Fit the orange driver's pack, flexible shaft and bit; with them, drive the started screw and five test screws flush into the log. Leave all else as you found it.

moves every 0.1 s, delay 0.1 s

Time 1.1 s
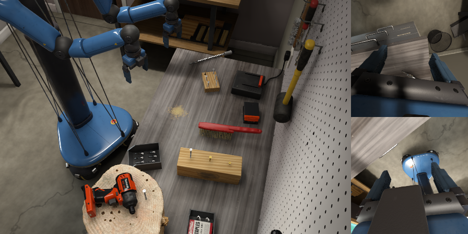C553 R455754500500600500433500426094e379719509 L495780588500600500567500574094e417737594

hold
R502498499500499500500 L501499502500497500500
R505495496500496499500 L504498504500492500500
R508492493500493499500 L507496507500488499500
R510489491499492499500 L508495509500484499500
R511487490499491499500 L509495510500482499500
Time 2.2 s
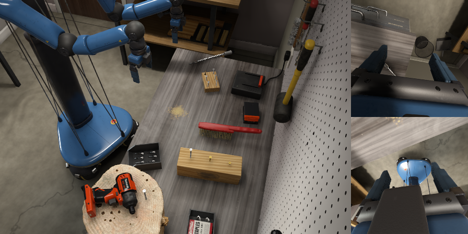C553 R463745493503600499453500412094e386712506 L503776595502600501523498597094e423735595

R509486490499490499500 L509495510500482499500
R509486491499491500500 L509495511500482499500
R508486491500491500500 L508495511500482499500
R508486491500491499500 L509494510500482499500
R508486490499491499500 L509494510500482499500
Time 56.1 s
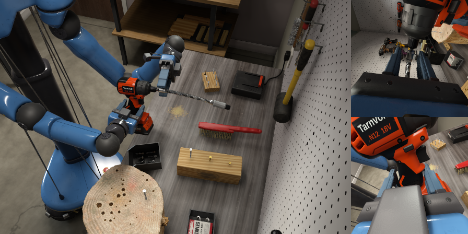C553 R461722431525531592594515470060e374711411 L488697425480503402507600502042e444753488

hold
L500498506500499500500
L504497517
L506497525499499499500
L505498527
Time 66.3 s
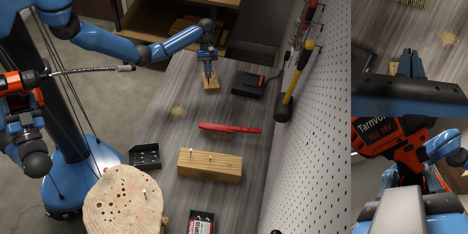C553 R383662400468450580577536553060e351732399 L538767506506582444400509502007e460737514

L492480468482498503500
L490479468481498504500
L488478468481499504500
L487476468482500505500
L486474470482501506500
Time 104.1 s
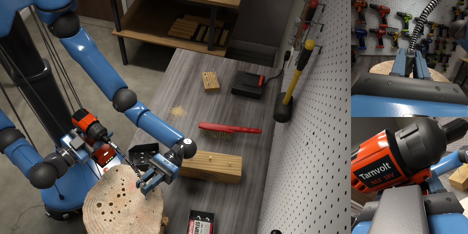C553 R442701394565500576571534439062e350733399 L471724349437477426424502565020e449733445

R502503497 L498517499
R502503497 L498517499
R502503497501500502510
R502504497501499502505 L499516499
hold
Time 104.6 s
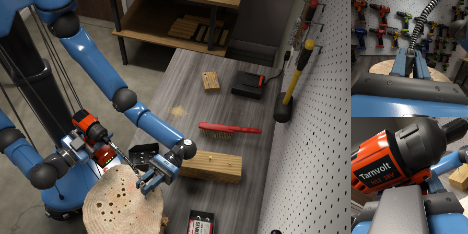C553 R442702394565500576571534439062e350733399 L471725349437477426424502565020e449733444

R502502497
hold
hold
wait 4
R502501498501500502490
hold
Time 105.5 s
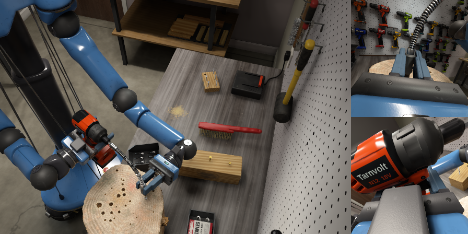C553 R442703394565500576571535439067e350733399 L471725349436477426424502565020e449733444

hold
hold
hold
hold
R502500498500500501494 L498513500
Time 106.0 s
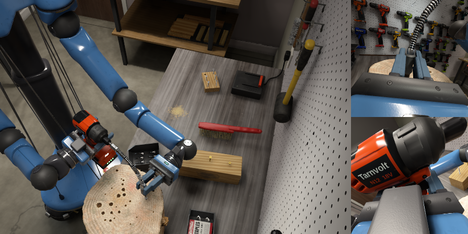C553 R442703394565500576571535439062e350733399 L471726348436477426424502565020e449733444

hold
L498513500
hold
L499512500
R501500498
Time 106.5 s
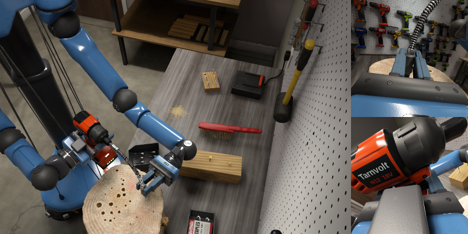C553 R442703393565500576571536439062e350733399 L471727348436477426424502565020e449733445

hold
hold
R500499499500500501510
R500499500500500500505
hold
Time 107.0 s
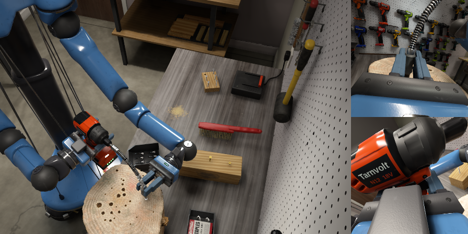C553 R442704393565500576571536439062e350733399 L471728348436478426424501565020e449733444

hold
hold
R501500499
hold
hold
R501500499500500502491
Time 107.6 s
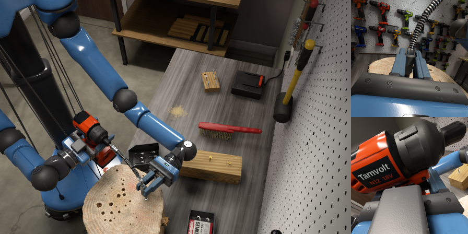C553 R442704393565499576571535439067e349734399 L471728348436478426424501565020e449733444

hold
hold
R500499499
L498507501
R501498499
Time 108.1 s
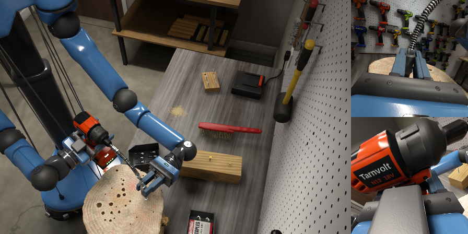C553 R442704393565500576571535439063e349734399 L471728348436478426424501565020e449733444

R501498500500500501510
R501498500500500501504
hold
hold
hold
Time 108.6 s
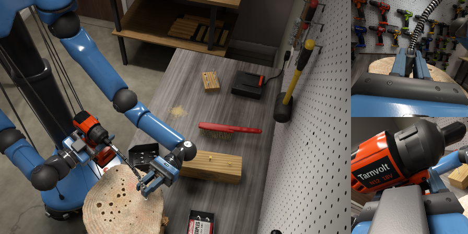C553 R442703393566500576571535439073e350734399 L471728348436478426424502565020e449733445

hold
R500500499501499501500
hold
hold
R501499499501500502491
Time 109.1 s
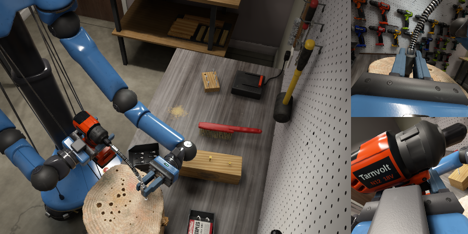C553 R442703393565500576571535439067e350733399 L471728348436478426424502565020e449733445

hold
hold
hold
hold
L499506501
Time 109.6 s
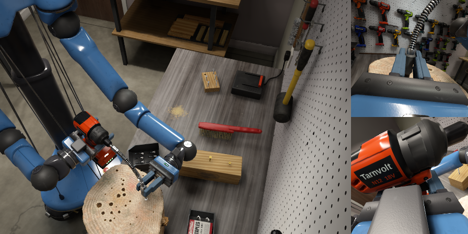C553 R442703393565500576571535439063e350733399 L471728348436478426424501565020e449733445

hold
hold
R501500499500500501510
R501500499500500501504 L499506501
hold
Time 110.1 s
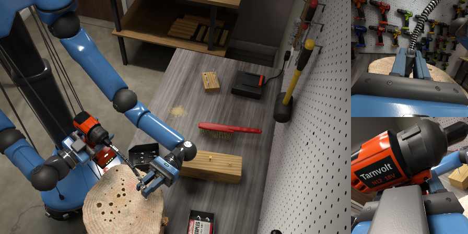C553 R442703393565500576571535439063e350733399 L471728348436478426424501565020e449733444

hold
hold
L499506501
hold
hold
L499507501
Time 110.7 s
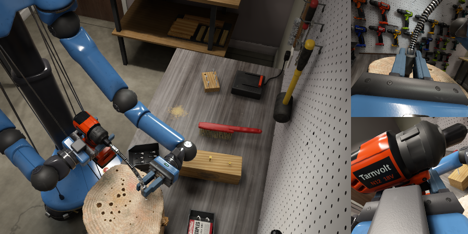C553 R442703393565500576571535439067e350733399 L471728348436478426424501565020e449733445

R500500500501500502492
hold
R501499499
hold
R501499499500499501504
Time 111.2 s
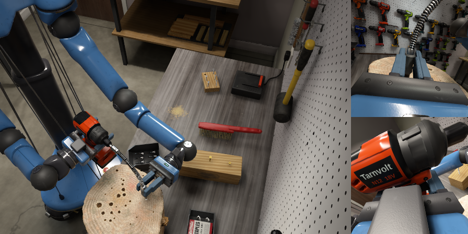C553 R442703393566500576571535439063e349734399 L471728348436478426424501565020e449733444

R501499499
hold
hold
hold
hold
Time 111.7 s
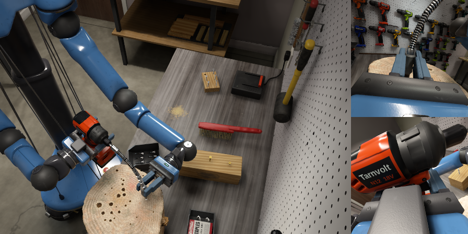C553 R442703393565500576571535439068e350733399 L471728348436478426424502565020e449733444

hold
R501495499501500502496 L499501501
R501491499 L498494501
R497487504501500502500 L496483503499500498500
R491484511501500502500 L493473507496500495500
R483485520502500504500 L488474515492501491500
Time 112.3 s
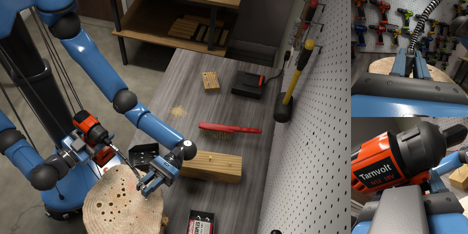C553 R442701393565500576571536439066e350733399 L471726348436479426424502565020e448735445

R478488526504500505500 L483479521488501488500
R476490527504500505500 L482484523487501486500
R477492526504499505500 L482486522487501485500
R478493525505499506500 L483488521486501485500
R479493525505499506500 L484489520486501486500
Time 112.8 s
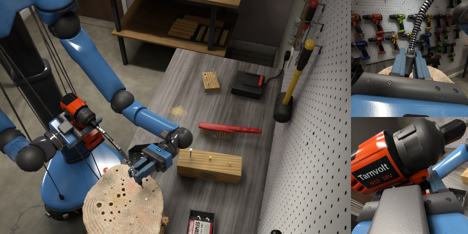C553 R431694405566500575569541440067e345741405 L464717357432481429427530562020e444741450

R479492525504499506500 L484490520487501486500
R478492526504500506500 L483490521487501485500
R477491526505500506500 L483490521487501485500
R478491525504499505500 L484491520487501485517
R482493521503499504500 L487493517489501487500
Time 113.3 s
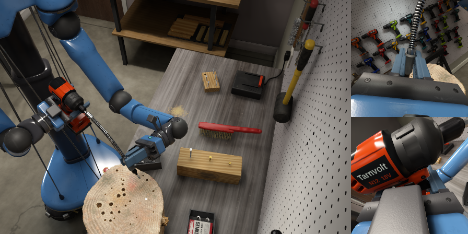C553 R420690419566500575565550443067e340748411 L457714367427484433439561551020e441746455

R486494517503499503500 L490495513491501490500
R492496509 L494497508
L499499505
L507501508
L514503514
